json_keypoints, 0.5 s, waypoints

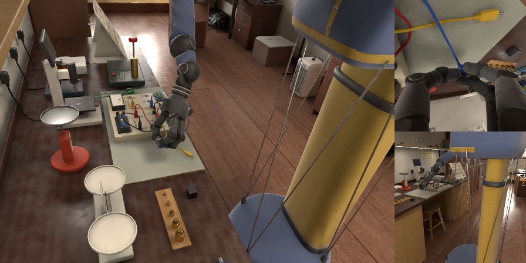R 627 -5 822, 41 46 -79, -46 85 26, 0, tips 0 -11 158, 15 14 161, -15 3 157. Base. Camera 733 730 1431, -24 -77 -59, -97 23 9
{"arm": {"points": [578.2, -60.4, 916.6, 631.9, -13.6, 819.5, 622.7, 3.4, 824.7], "thumb": [0.0, -10.6, 158.3], "index": [15.2, 13.8, 161.0], "middle": [-15.2, 2.8, 157.3]}, "base": [0.0, 0.0, 0.000]}

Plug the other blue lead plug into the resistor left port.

{"arm": {"points": [560.2, -72.6, 934.6, 615.4, -31.9, 835.6, 606.9, -14.3, 840.2], "thumb": [0.0, -5.2, 154.9], "index": [15.2, 3.3, 155.6], "middle": [-15.2, 2.5, 157.1]}}
